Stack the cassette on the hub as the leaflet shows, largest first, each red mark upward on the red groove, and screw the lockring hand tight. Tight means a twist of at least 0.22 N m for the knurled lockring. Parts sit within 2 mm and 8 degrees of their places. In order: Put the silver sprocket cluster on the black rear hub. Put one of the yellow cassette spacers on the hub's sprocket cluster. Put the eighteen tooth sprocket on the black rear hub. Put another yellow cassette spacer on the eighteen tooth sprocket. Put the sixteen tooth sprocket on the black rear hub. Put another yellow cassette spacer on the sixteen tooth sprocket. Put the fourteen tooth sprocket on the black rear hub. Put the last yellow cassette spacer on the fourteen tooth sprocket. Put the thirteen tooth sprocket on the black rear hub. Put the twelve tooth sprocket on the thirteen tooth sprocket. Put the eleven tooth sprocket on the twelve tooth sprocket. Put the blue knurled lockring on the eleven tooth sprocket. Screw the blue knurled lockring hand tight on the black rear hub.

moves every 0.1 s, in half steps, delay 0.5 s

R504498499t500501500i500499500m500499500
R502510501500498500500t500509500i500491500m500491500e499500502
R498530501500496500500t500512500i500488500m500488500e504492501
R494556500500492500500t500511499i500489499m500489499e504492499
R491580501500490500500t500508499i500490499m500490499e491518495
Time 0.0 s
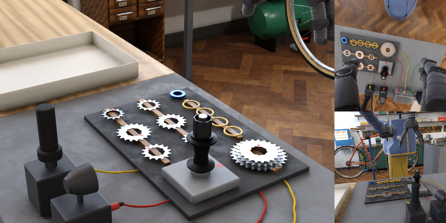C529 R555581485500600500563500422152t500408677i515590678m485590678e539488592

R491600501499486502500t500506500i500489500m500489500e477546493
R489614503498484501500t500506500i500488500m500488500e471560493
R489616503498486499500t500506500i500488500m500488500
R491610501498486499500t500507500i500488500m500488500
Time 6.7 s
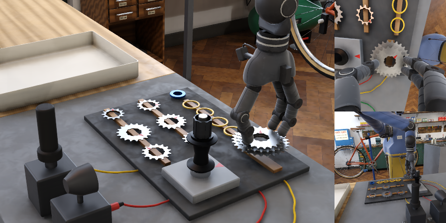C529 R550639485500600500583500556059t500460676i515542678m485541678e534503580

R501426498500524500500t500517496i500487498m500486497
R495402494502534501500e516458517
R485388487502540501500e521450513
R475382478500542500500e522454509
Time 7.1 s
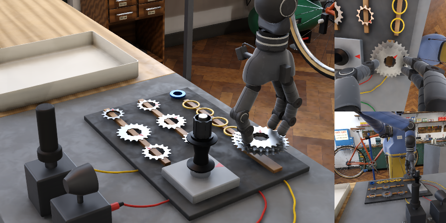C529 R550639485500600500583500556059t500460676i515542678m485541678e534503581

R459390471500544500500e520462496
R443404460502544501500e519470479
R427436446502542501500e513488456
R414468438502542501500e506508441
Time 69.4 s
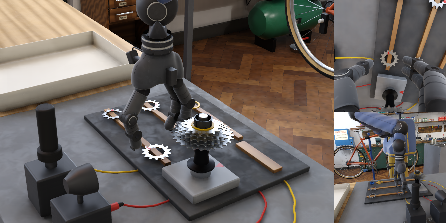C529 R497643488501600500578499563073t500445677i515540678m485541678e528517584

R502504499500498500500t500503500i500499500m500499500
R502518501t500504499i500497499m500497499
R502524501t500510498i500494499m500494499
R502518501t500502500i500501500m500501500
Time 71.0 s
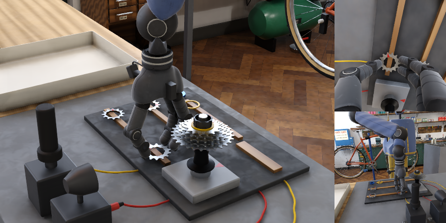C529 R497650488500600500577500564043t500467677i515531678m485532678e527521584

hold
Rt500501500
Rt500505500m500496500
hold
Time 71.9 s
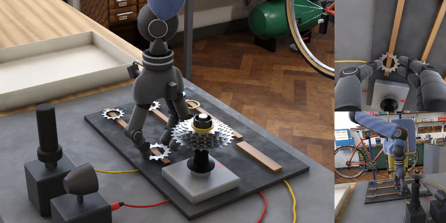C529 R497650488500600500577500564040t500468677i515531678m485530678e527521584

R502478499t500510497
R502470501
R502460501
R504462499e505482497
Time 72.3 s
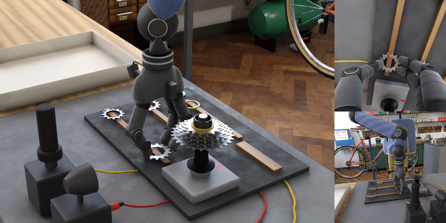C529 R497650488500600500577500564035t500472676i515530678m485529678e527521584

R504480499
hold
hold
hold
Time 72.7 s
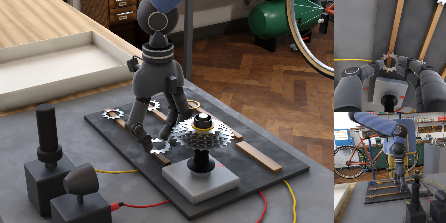C529 R497646488500600500577500564033t500473676i515529678m485528678e528519585

R504476499500510500500
R504452499500524500500
R505432497500544500500
R508420494500562500500
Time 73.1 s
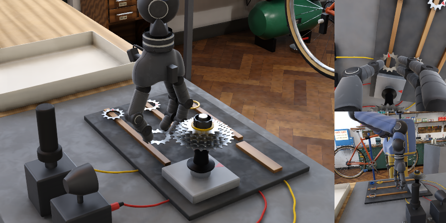C529 R497641488500600500577500564033t500473676i515529678m485528678e529516585

R509412490500574500500e507478498
R512412487502578501500e516458488
R518416482502580501500e521450479
R524416476500582500500e525442474
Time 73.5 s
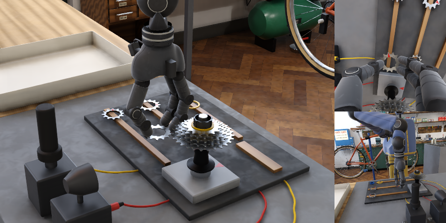C529 R497637488500600500582500557033t500473676i515529678m485528678e529514587

R530420470501584498500e522454469
R537434461502582499500e514482462
R547458450502582501500e507502456
R552482441500580500500e505510449
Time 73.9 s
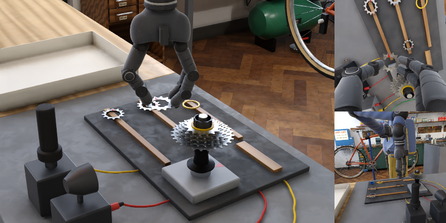C529 R498619486500600499600500507033t500473676i515529678m485528678e531507588

R551514442500572500500e511500445
R547540450500562500500e517490445
R536552465500544500500e507508458
R523554480498524499500e492530479
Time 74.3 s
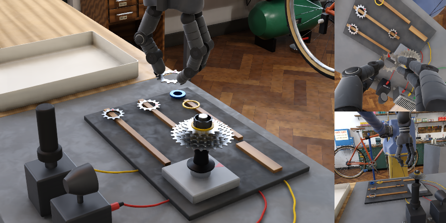C529 R505602479500600500584500446033t500473676i515529678m485528678e536497583

R511546493498510499500
R504530499
R506516500
R504506499
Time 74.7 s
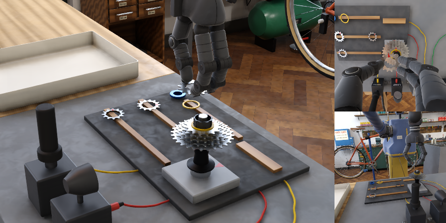C529 R515605467500600500544500410033t500473676i515529678m485528678e539496572

R504502499
R502502499
hold
hold
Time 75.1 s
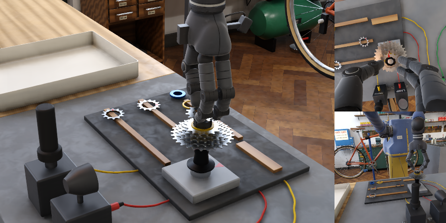C529 R517615465500600500533500406033t500473676i515529678m485528678e537500569

hold
R504504501
R504510501
R504508501
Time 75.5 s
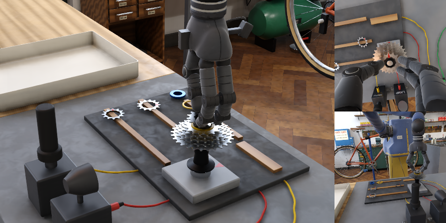C529 R518617464500600500533500406033t500473676i515529678m485528678e537502569

R504502499
R504500499
hold
hold
Rt500509497i500493498
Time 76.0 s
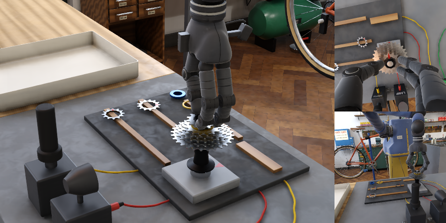C529 R518618465500600500533500406033t500473676i515529678m485528678e536503569

Rt500499502i500503502m500502502
Rt500476507i500518504m500524505
Rt500453506i500535506m500543505
Rt500446500i500550501m500549501
Rt500459494i500543496m500539495
R502496501i500527494m500523494
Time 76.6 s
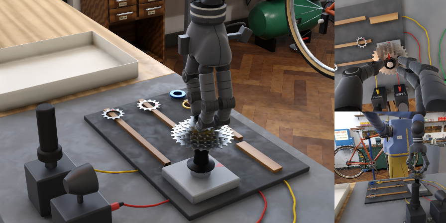C529 R518619465500600500533500406033t500473676i515529678m485528678e536503569

Rt500491496i500512496
Rt500496498
R504494499t500502499i500497499m500497499
R504478499t500512500i500489500m500489500
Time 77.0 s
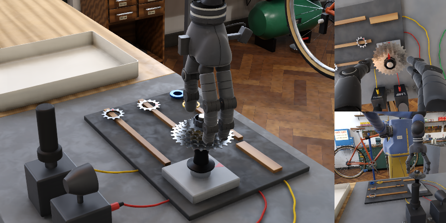C529 R518619465500600500533500406113t500430683i515563684m485568684e536503569

R503460505t500512500i500489500m500489500
R502452536500490500500t500510500i500489500m500489500
R501456571500478500500t500507499i500489499m500490499e498470566
R501474599500464500500t500506500i500489500m500490500e496472589
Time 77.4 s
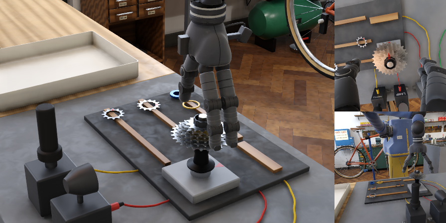C529 R518619465500600500533500406152t500409677i515590678m485590678e536503569

R501490613500448500500t500506500i500489500m500489500e494482601
R500506615501436498500t500506500i500488500m500488500e494492601
R501514613502430499500t500507500i500489500m500489500
R501522611502428501500t500508500i500488500m500489500
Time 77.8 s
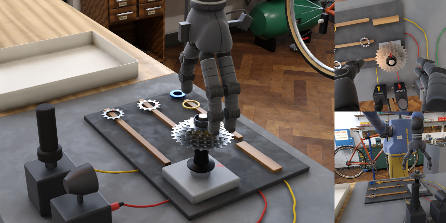C529 R518613468500600500536500407133t500422677i515577679m485577679e537499573

R502530609502430501500t500509500i500488500m500488500
R501542611502428499500t500509500i500488496m500488498e500514590
R502548603501428498500t500509500i500488490m500488492e499524585
R502560595500428500500t500509500i500487484m500488486e488562588
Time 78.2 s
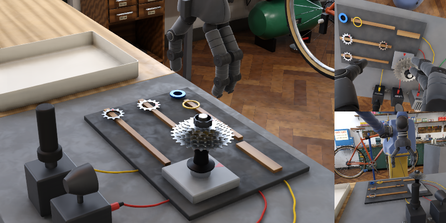C529 R517610492500600499568499427111t500430677i515563678m485563678e536494596

R502570589502428501500t500509500i500490487m500489485e480594586
R501578573502430501500t500511493i500497492m500497492e484584566
R503580553500434500500t500512488i500498497m500497495e488570545
R503570532500448500500t500512484e487566528
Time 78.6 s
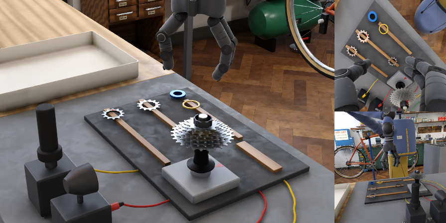C529 R517618516500600499596500474086t500440677i515548677m485549678e536495618

R502560520502464501500t500509492
R503544509501480502500t500505501i500495498m500495498
R503528503499492502500t500498502i500500499m500499500
R504512501t500501496i500501500
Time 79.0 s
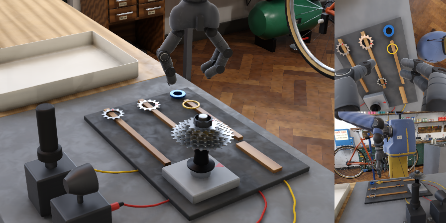C529 R516634536500600500596500528060t500452675i515534661m485535662e533510636

Rt500502497i500499500m500498500
R502496499500500500500t500500497i500501501m500502500
R502496499t500500498
R502500499
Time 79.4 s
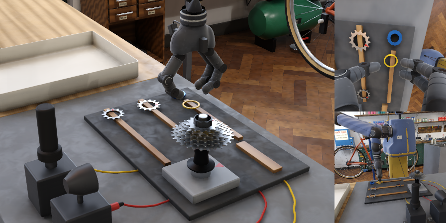C529 R517648541500600500583499555045t500465663i515532660m485532660e531520639

R502512499e494526505
R502524501e492544506
R502524501e493536502
R502514499
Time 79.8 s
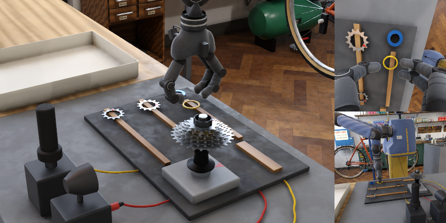C529 R517650541500600500583500556043t500466661i515531659m485531660e531521639

hold
R504498499
hold
hold
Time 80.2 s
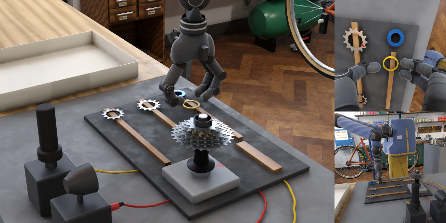C529 R517653541500600500583500556045t500465659i515533660m485533660e530526640

Rt500510500i500492500m500492500
Rt500513500i500488500m500488500
Rm500489500
Rt500499499i500500499m500501500
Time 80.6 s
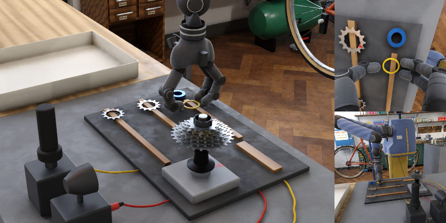C529 R516655541500600500583500556045t500465659i515533660m485533660e530527639

Rt500500498i500500499m500501499
hold
R502496501t500503499i500498499m500498499
R504494501
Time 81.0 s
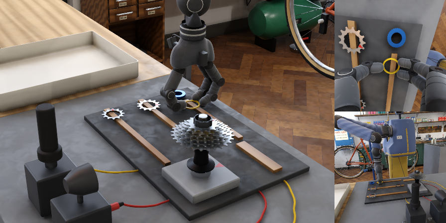C529 R516655541500600500583500556029t500474659i515526661m485526660e530527639

R504492499
R502490499i500498500
R502484499
R502476501
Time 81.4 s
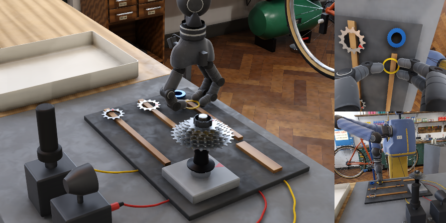C529 R516655541500600500583500556030t500473658i515526660m485527660e530527639

R502468501t500502499i500498499m500498500
R502460501
R502466499
R502482499
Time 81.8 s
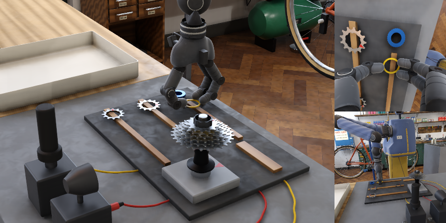C529 R516654541500600500583500556029t500474658i515525660m485526659e530527640

R502494499
hold
hold
R504478493
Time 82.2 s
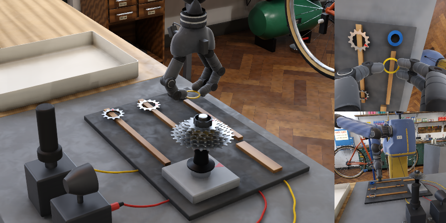C529 R516647541500600500583500556029t500474658i515525660m485526660e531525641

R503456482
R503436461e500468473
R503426442e498458451
R504424420e496454432
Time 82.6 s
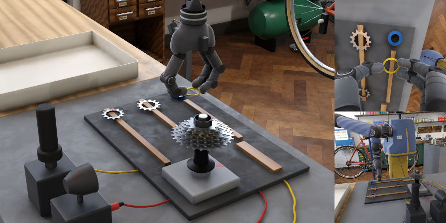C529 R516646541500600500583500556028t500474658i515525660m485526660e531524641

R504430405
R503438394
R504448390
R505456389e501474396
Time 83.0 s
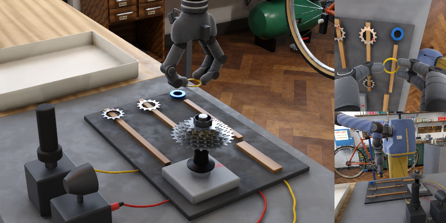C529 R517636535500600500583500556028t500474658i515525660m485526660e531520639

R504464386e504478392
R505470382e507484389
R505480382e510490386
R505490389e521478389
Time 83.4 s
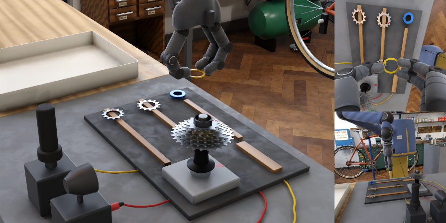C529 R517622513500600500583499556028t500474658i515525660m485526660e530510620

R504498397e524480394
R504508418e515502417
R504520440
R502526467
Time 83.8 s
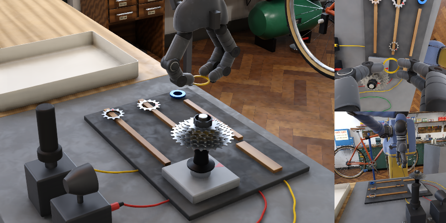C529 R517615488501600501583499556028t500474658i515525660m485526660e531504595

R502522488
R502514499
R504504501
R504500501
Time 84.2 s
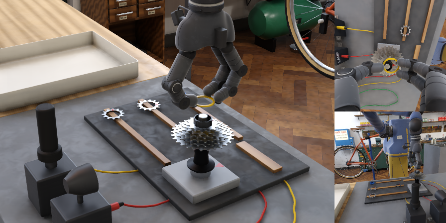C529 R518616467501600501583499556028t500474658i515525660m485526660e536501572

R504500499
R504502499
hold
R502498501
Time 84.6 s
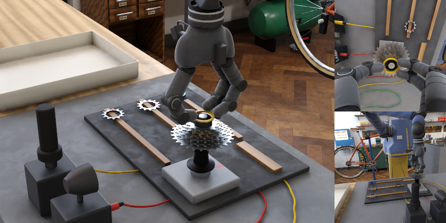C529 R517621464501600500583499556028t500474658i515525660m485526660e536504568

R502498501
hold
hold
R504504499
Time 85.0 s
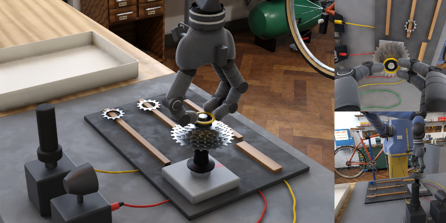C529 R518622464500600500583500556028t500474658i515525660m485526660e536505568

R504508499
R502508501
R502504501
hold
hold
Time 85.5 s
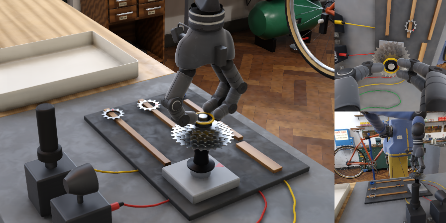C529 R517622464500600500583500556028t500474658i515525660m485526660e536505568

Rt500502500i500498500
Rt500501500i500499500m500499500
Rt500499500i500501500m500501500
Rt500498500i500503500m500503500
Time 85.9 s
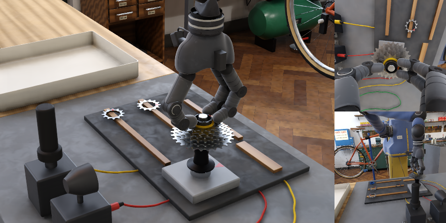C529 R517624464500600500583500556028t500474658i515525660m485526660e535506568

Rt500496500i500504500m500504500
Rt500495500i500505500m500505500
Rt500493500i500506500m500506500
Rm500504500
hold
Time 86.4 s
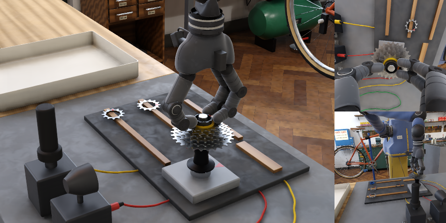C529 R517624464500600500583500556029t500474659i515525660m485526660e535506568

hold
R504496499
R504490499
R502480499
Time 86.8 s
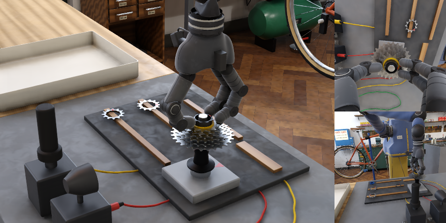C529 R517624464500600500583500556040t500469659i515530660m485531660e535506568

R502464501
R504454501
R504458499
R502470499
